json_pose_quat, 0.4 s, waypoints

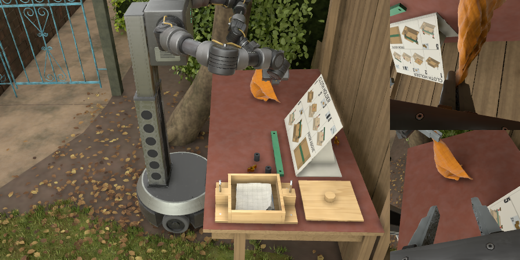R 530 -224 1083, -1 75 -66, 100 2 0, 52. L 501 46 1034, 71 -51 -49, 58 81 0, 2. Base. Camera 359 -1811 1968, -10 80 -59, 99 9 -5
{"right": {"position": [0.530, -0.224, 1.083], "rotation": [0.295, -0.638, -0.649, -0.290], "gripper": 0.052}, "left": {"position": [0.501, 0.046, 1.034], "rotation": [0.480, 0.264, 0.822, -0.154], "gripper": 0.002}, "base": [0.000, 0.000, 0.000]}

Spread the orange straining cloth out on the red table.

{"right": {"position": [0.535, -0.227, 1.082], "rotation": [0.276, -0.647, -0.657, -0.270], "gripper": 0.049}, "left": {"position": [0.478, 0.024, 1.001], "rotation": [0.456, 0.295, 0.824, -0.162], "gripper": 0.000}}
